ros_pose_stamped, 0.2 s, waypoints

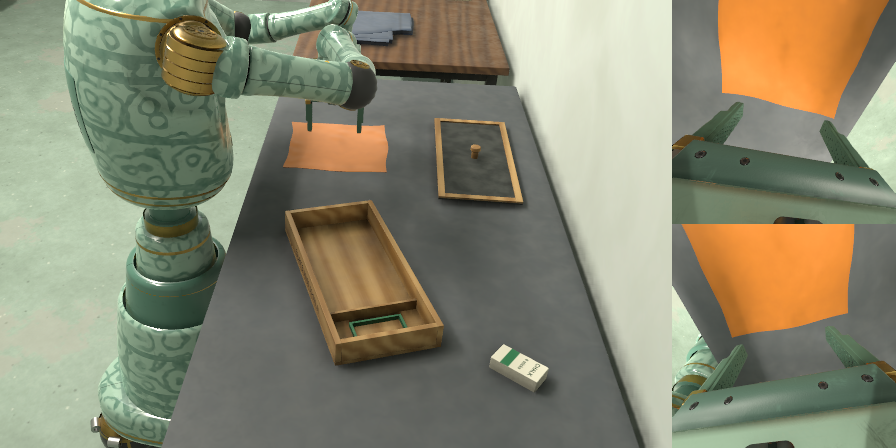R 421 55 114, 0 0 -100, 94 -35 0, 110. L 500 257 117, 0 -1 -100, -94 34 0, 108. Base. Camera -90 -1422 897, 27 78 -57, 95 -32 2
right_pose: {position: {x: 0.4210, y: 0.0546, z: 0.1142}, orientation: {x: 0.823, y: 0.568, z: -0.001, w: 0.002}}
right_gripper: {position: 0.1100}
left_pose: {position: {x: 0.5001, y: 0.2569, z: 0.1169}, orientation: {x: 0.572, y: -0.820, z: 0.005, w: 0.005}}
left_gripper: {position: 0.1078}
base: {forward: 0.0000, left: 0.0000, turn_left: 0.000}

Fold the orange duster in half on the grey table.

right_pose: {position: {x: 0.4200, y: 0.0540, z: 0.1047}, orientation: {x: 0.823, y: 0.568, z: -0.001, w: 0.001}}
right_gripper: {position: 0.0965}
left_pose: {position: {x: 0.4989, y: 0.2574, z: 0.1068}, orientation: {x: 0.572, y: -0.820, z: 0.005, w: 0.005}}
left_gripper: {position: 0.0974}
base: {forward: -0.0001, left: -0.0001, turn_left: 0.000}
